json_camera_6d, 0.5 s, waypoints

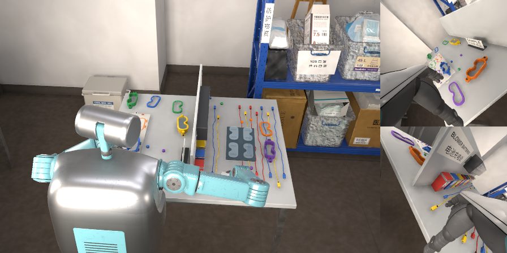R 176 304 1916, 0 80 60, -33 -57 75, 72, tips 15 -12 123, 15 106 123, 6 44 74. L -349 156 1872, 0 80 60, -8 60 -80, 96, tips 15 12 123, 21 -106 124, 4 -106 125. Base. Camera 1483, 1 -80 -60
{"right": {"position": [0.176, 0.304, 1.916], "rotation": [-0.944, 0.197, -0.265, -0.331, -0.571, 0.752], "gripper": 0.072, "thumb": [0.015, -0.012, 0.123], "index": [0.015, 0.106, 0.123], "middle": [0.006, 0.044, 0.074]}, "left": {"position": [-0.349, 0.156, 1.872], "rotation": [0.996, 0.054, -0.065, -0.084, 0.597, -0.798], "gripper": 0.096, "thumb": [0.015, 0.012, 0.123], "index": [0.021, -0.106, 0.124], "middle": [0.004, -0.106, 0.125]}, "base": [0.000, 0.000, 0.000]}

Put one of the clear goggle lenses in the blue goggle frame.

{"right": {"position": [0.176, 0.304, 1.916], "rotation": [-0.944, 0.197, -0.266, -0.331, -0.572, 0.751], "gripper": 0.072, "thumb": [0.015, -0.012, 0.123], "index": [0.015, 0.106, 0.123], "middle": [0.006, 0.043, 0.075]}, "left": {"position": [-0.349, 0.156, 1.872], "rotation": [0.996, 0.055, -0.063, -0.084, 0.597, -0.798], "gripper": 0.096, "thumb": [0.015, 0.012, 0.123], "index": [0.021, -0.106, 0.124], "middle": [0.004, -0.106, 0.125]}, "base": [-0.002, -0.147, 0.229]}
